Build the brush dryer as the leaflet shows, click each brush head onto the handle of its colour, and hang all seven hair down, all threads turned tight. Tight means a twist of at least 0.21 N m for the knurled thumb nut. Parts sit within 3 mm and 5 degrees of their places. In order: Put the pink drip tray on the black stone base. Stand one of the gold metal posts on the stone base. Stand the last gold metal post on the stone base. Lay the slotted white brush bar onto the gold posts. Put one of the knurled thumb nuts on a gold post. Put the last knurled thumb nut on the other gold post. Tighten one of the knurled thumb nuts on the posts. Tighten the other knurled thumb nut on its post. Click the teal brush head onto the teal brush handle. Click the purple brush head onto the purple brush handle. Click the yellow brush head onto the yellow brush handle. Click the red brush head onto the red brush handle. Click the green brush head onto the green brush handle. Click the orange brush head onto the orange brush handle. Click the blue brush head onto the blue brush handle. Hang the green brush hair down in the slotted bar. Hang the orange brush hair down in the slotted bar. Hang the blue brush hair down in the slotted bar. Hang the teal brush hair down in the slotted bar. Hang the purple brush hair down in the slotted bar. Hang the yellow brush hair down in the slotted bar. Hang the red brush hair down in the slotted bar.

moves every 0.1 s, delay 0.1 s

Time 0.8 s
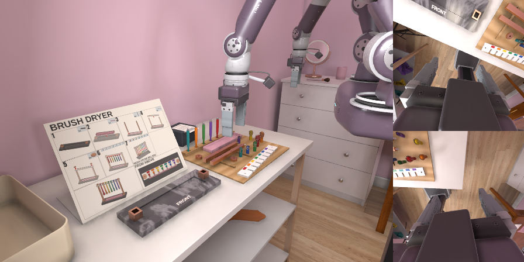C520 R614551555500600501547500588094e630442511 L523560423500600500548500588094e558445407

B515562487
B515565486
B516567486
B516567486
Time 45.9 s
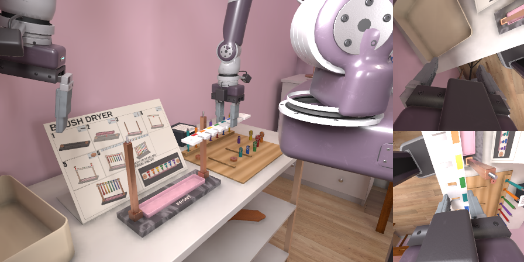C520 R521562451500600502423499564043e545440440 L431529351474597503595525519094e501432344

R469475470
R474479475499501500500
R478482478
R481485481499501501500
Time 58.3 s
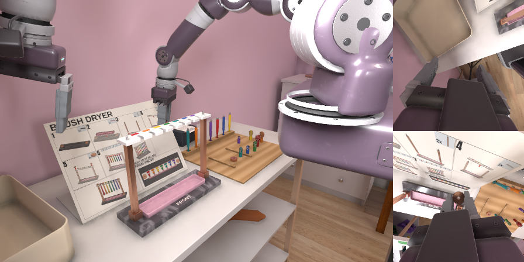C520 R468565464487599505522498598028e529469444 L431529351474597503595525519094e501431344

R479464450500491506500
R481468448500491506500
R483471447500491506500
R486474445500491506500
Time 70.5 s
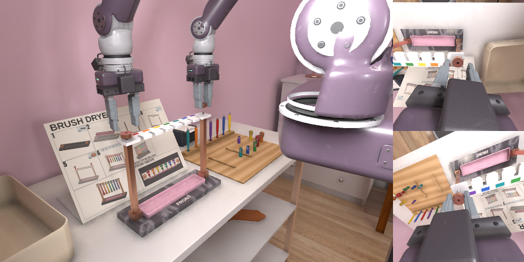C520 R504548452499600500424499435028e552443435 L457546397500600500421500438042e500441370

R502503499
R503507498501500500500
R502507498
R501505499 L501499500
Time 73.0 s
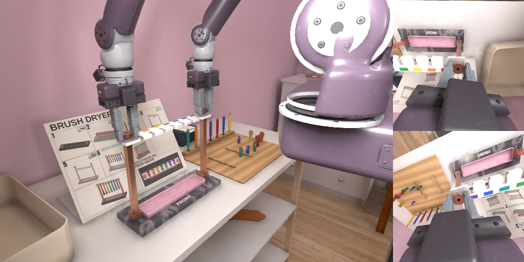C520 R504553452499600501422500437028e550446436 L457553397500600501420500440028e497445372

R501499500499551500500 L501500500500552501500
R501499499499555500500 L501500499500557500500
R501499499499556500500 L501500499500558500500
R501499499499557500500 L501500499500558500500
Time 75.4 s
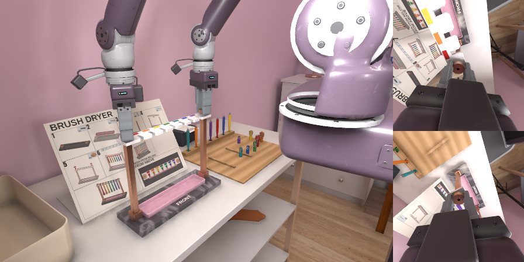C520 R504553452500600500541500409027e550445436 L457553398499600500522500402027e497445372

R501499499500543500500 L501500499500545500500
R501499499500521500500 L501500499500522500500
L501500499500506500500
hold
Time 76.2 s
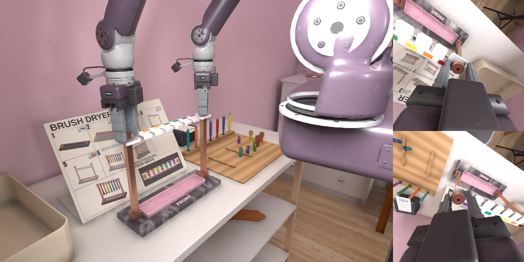C520 R504553452499600500492500400039e550445436 L457553397500600500469500405038e497445372

hold
R501499500500487501500 L501498499500486500500
R501499500500464501500 L501498499500463500500
R502500500500447500500 L501499500500447500500
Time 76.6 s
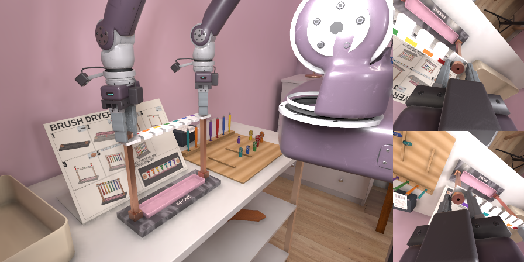C520 R504553452499600500507500400039e550445436 L457553397500600500484500401038e497445372

R502500500500441500500 L501499500500441500500
R501499500500441500500 L501499500500441500500
R501499500500442500500 L501499500499442500500
R501499499500441500500 L501499500499441500500e498499502
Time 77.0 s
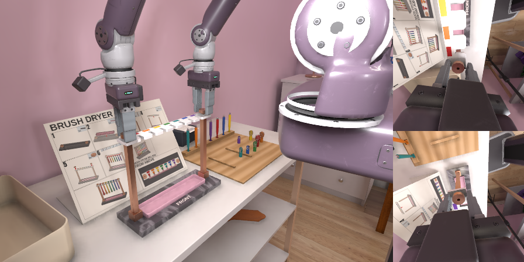C520 R504553452499600500581501441039e550445436 L457553397500600500565500424038e497445372

R501499499500441501500e501502500 L501499500500441500500e498499502
R501499500500441501500 L501500499500441500500
R502500500500441500500 L502500499500441500500
R501499500500441500500 L502499500500441501500
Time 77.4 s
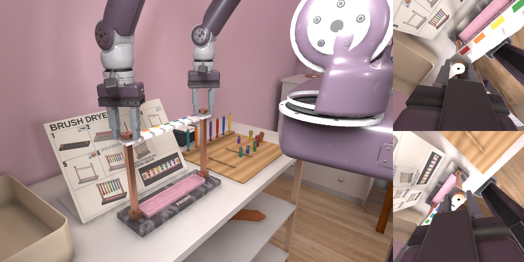C520 R504553452499600500597501525039e550446436 L457553397500600500600500503038e497445372

R501499499500441500500 L501499500500441500500
R501499500501441500500 L501498500500441500500
R501499500501441501500 L501499499500441500500
R501499499500442501500 L501499499500442500500
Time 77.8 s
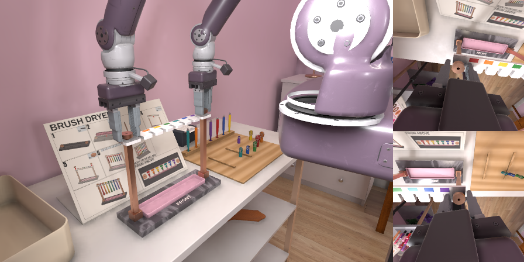C520 R504553452499600500541500591039e550446436 L457553397500600500561500579038e497445372

R502499499500441500500 L501499500500441500500
R502500500500441500500 L501499500500441500500
R501500500500442500500 L501499500500442500500
R501499500501442500500 L501499500500442501500
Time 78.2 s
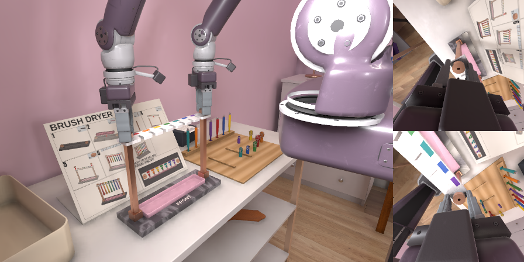C520 R504553452499600499456500590039e550445436 L457553397500600500477500597038e497445372

R501499500501441501500 L501499500500442501500
R501499500500442501500 L501499499500442500500
R501499499500442500500 L501499499500441500500
R501499499501441500500 L501499500500441500500
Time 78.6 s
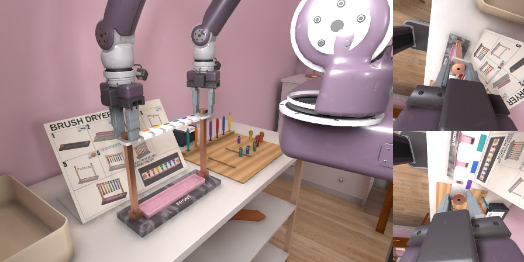C520 R504553452499600500403499523039e550445436 L457553397500600500410500544038e497445372

R501499500501441501500 L501499500500441501500
R501499500500442501500 L501499499500442501500
R501499500500441500500 L502499500500441501500
R501499500500454500500 L502499500500454500500
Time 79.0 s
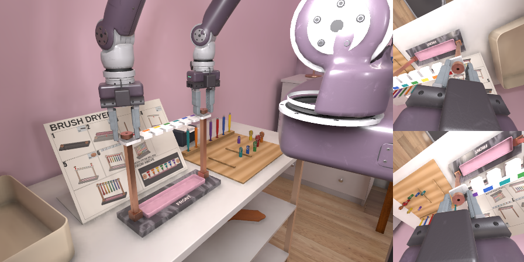C520 R504553452499600500421499438039e550445436 L457553397500600500409500458038e497445372

R501499500500479500500 L501499500500479500500
R501499500500495501500 L501499499500495500500
hold
R502499499500500500500
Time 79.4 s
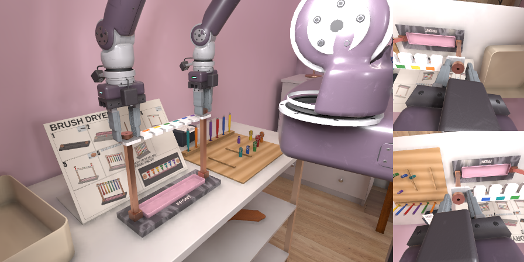C520 R504553452499600500443499418039e550445436 L457553397500600500426500433038e497445372

L501499500
R501500500500500500461 L501499500500500500461
hold
hold
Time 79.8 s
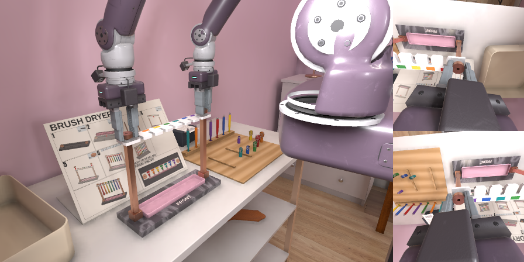C520 R504553452499600500443499418029e550445436 L457553397500600500426500433028e497445372

hold
R501499499500504500500 L501499500500504500500
R501499499500525500500 L501500500500524500500
R501499500500547500500 L501500500500547500500
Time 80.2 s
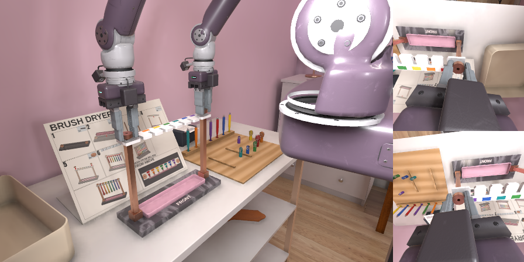C520 R504553452499600500438500422029e550445436 L457553397500600500422500438028e497445372

R501499500500557500500 L501500499500557500500
R501499499500558500500 L501500499501558500500
R501499499500559500500 L501500499500559500500
R501499500499559500500 L501500500500559500500
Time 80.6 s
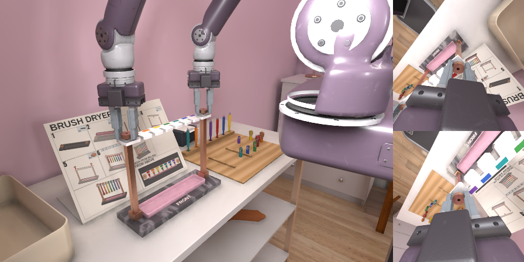C520 R504553452499600501400499495029e550445436 L457553397499600500402499518028e497445372

R501499500499558500500 L501500500500558500500
R501500499499559500500 L502499500500559500500
R501500499499559500500 L502499499500559499500
R501500499499560499500 L501500499500560499500
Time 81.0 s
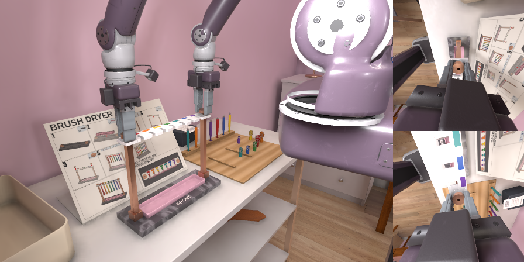C520 R504553452499600500441499581029e550445436 L457553397499600500461500592027e498445372

R501499499499559499500 L501500499500558499500
R502499499499558500500 L502499500500558500500
R502499499499559500500 L502499500500559500500
R502499499499558500500 L502499499499559500500
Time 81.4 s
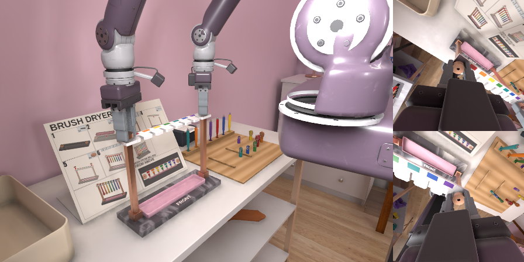C520 R504553452499600501515499599029e550445436 L457553397499600500537500593027e497445372

R501500499499559500500 L501500499499559500500
R501500499499558500500 L501500499499558499500
R501499499499558500500 L501499499499558499500
R501499499499559500500 L501499499499559500500
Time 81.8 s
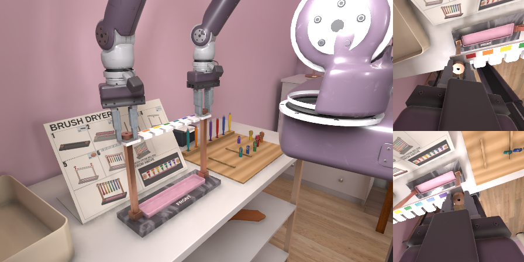C520 R504553452499600501586500551029e550445436 L457553398500600500595500530027e497445372

R501499499499559501500 L502499499500559500500
R501499499499559501500e500501501 L502499499500559500500e497499502
R501500500500559500500 L501499499500559500500
R501500500500559500500 L501500499499559500500
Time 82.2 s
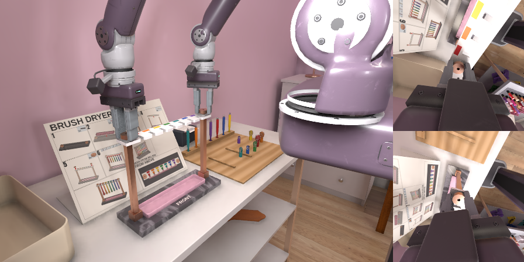C520 R504553452500600500594500465029e550445436 L457553397500600500584501445027e497445372

R501499499500558500500 L501499500499558500500
R501499499500558500500 L501499500500558500500
R501499500500559500500 L501499499500559500500
R501499500500555500500 L501499499500555500500
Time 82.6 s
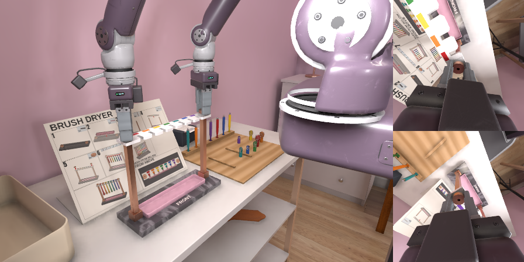C520 R504553452499600500533500406028e550445436 L457553397500600500511500401027e497445372

R501499499500534500500 L501499499500534500500
R501499499500511500500 L501499499500512500500
R501499499500502500500
hold
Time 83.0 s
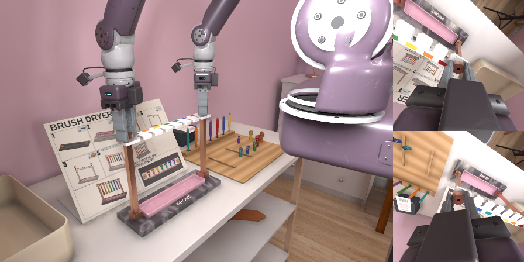C520 R504553452499600500492500400028e550445436 L457553397500600500469500405027e497445372

hold
R501499500500500500510 L501499500500499500512
hold
hold
hold
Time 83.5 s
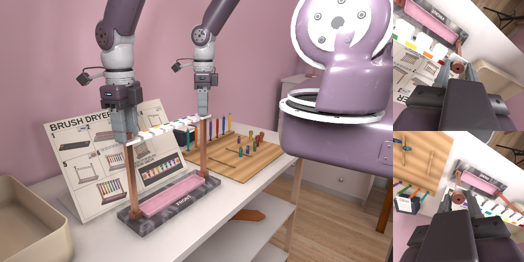C520 R504553452499600500492500400038e550445436 L457553397500600500470500405039e497445372

R501500499500496500500 L501499500500496500500
R501500499500475500500 L501499500500476500500
R502499500500453500500 L501499499500454500500
R502499500500444500500e501502500 L501499499500444500500
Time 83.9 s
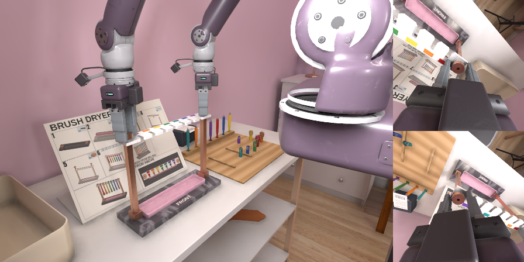C520 R504553452499600500508500400038e549445436 L457553397500600500485500401039e497445372

R501499500500442500500 L502499500499442500500
R501499499500441500500 L502499500499441500500
R501499500500442501500 L501499500500441501500
R501499500500441500500 L501500499500441500500
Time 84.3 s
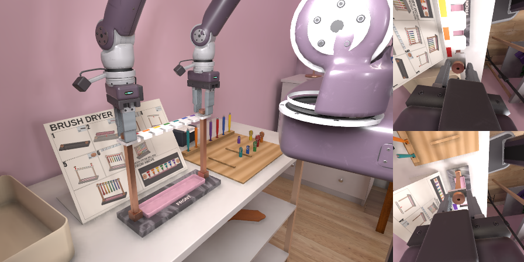C520 R504553452499600500581501441038e550445436 L457553397500600500565500424039e497445372

R501499500500441500500 L501499499500442500500
R501499499500442500500 L501499500500442500500
R502500499500441500500 L501499500500441500500
R501499500500442500500 L501499500500441500500
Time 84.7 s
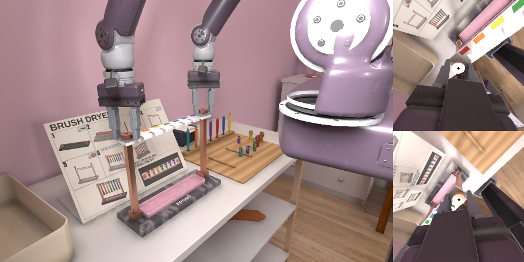C520 R504553452499600500597501526038e550445436 L457553397499600500600501503039e497445372

R501499500500441500500 L502499499500441500500
R501499500500442500500 L502499499500442500500
R502500499500441500500 L501500500500441500500
R501500500500441501500 L501500500500441500500
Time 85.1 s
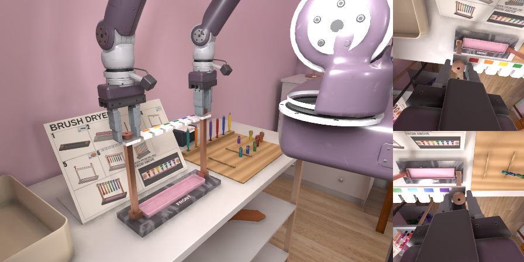C520 R504553452499600500542500591038e550445436 L457553397499600500561500579039e497445372

R501499500500441501500 L501499500500441500500
R501499500501442500500 L501499500500442500500
R501499499501441500500 L501499499500441500500
R501499499500441500500e499502500 L501499499500441500500e497498502
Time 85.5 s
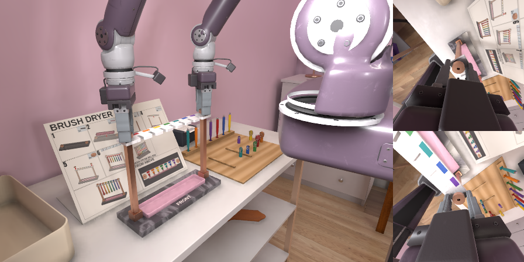C520 R504553452499600500456500590038e550445436 L457553398500600500477500597039e497446372

R502499500500442500500 L501499500500442501500
R501499500500442501500 L501499500500442501500
R501500500500441501500 L502499500500441500500
R501499500501441501500 L501498500500441500500
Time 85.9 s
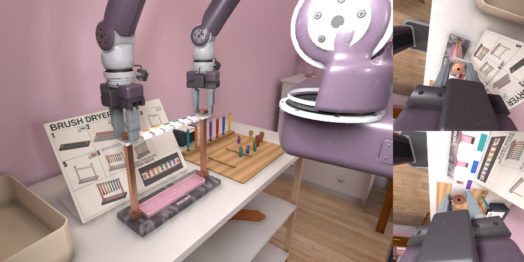C520 R504553452500600500403500523038e550446436 L457553397500600500410500544039e497445372

R501499500501442501500 L501499499500442501500
R501499499500442501500 L501499499500442501500
R501499499500446500500 L501499500500446500500
R501499500500466500500 L501499500500466500500
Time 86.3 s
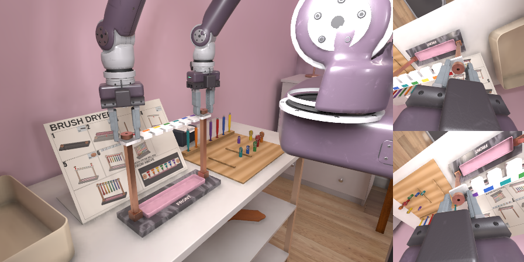C520 R504553452499600500421499439038e550445436 L457553397500600500409500458039e497445372

R501499500500488500500
hold
L501499500500500501500
hold
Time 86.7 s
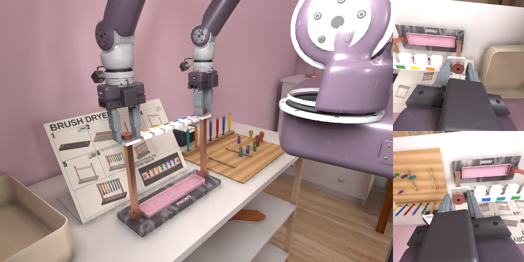C520 R504553452499600500443500418038e550445436 L457553397500600500426500433039e497445372

L501499500500500500500
hold
hold
R501499500500500500462 L501499499500500500461
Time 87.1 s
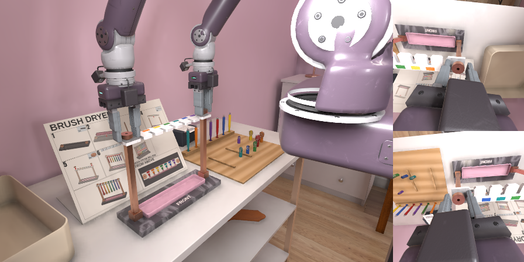C520 R504553452499600500443500418038e550445436 L457553397500600500426500433039e497445372

hold
hold
hold
R501499499500504501500 L502499500500504500500
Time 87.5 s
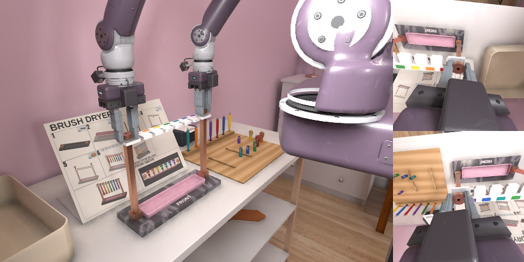C520 R504553452499600500443500418029e550445436 L457553397500600500426500433028e497445372

R501499499500524500500 L501499500500525500500
R501499500500546500500 L501499500500547500500
R501499500500557500500 L501499500500557500500
R501499500500559500500 L502499499500558500500
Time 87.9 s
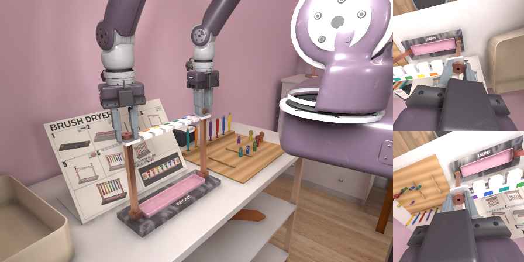C520 R504553452499600500418499443029e550445436 L457553397499600500407499463028e497445372

R501499499500559500500 L501499499500558500500
R501499499499558500500 L501499499500558499500
R501499499499558500500 L501499500500559499500
R501499500499559500500 L502499500500559500500
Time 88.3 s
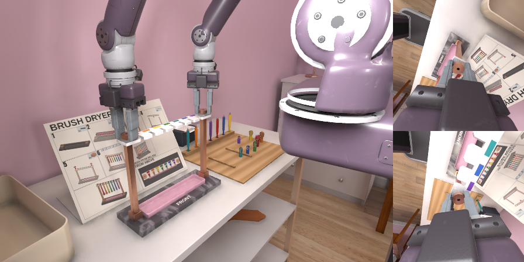C520 R504553452499600500404499528029e550445436 L457553397499600500412499548028e497445372

R502499499499559499500 L502499499500559500500
R502499499499558499500 L501499499500558499500
R502499499499559500500 L501499499499559499500
R501499499499559500500e501503501 L502499499499559500500
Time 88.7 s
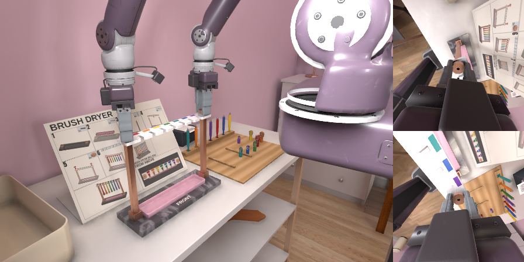C520 R504553452499600501460499592029e550445436 L457553397499600500482500598028e497445372

R501499499499559500500 L502499499500559500500
R501499499499558500500 L501499499500558500500
R501499499499559500500 L501499500499559500500
R501499499499559500500 L501499500499559500500
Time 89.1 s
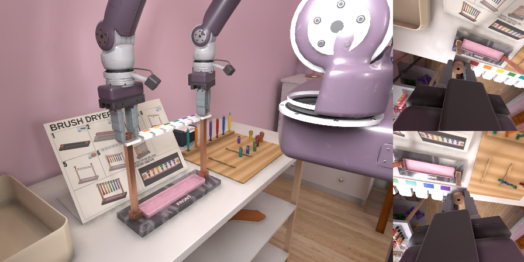C520 R504553452499600501546499589029e550446436 L457553397500600500565500576028e497446372

R501499499499559500500 L501499499500559500500
R501499499499559501500e499502501 L501499499500559500500e497498502
R501499499499559501500 L502499499500559500500
R501499500499559501500 L502499500500559500500
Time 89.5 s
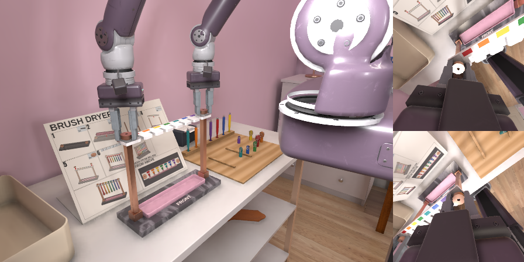C520 R504553452500600500598500520029e550446436 L457553397500600500600500498028e497445372

R501499500500559500500 L501499500500559500500
R501499499500559500500 L501499499500559500500
R501499499500559500500 L501499499500559500500
R501499499500558500500 L501499499500558500500
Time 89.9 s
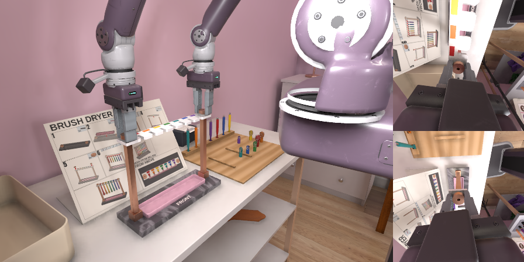C520 R504553452499600500577501436029e550446436 L457554397500600500561500421028e497445372

R501499499500559500500 L501499500500559500500
R501499499500554500500 L501499500500554500500
R501499499499534500500 L501499499500534500500
hold
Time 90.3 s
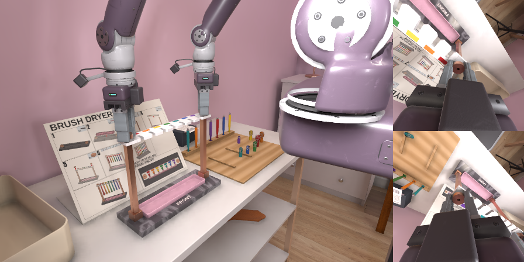C520 R504553452499600501496501400029e550445436 L457554397499600500474500403028e497445372

hold
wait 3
R502499499
hold
hold
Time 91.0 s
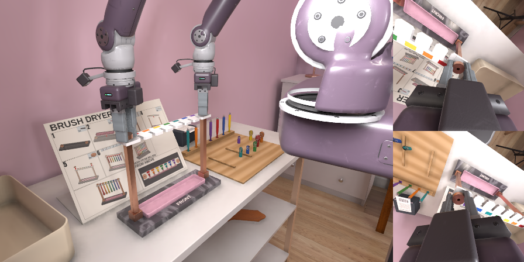C520 R504553452499600500492500400029e550445436 L457554397499600500470500405028e497445372

hold
R501499499500500500510 L502499500500500500510
hold
hold
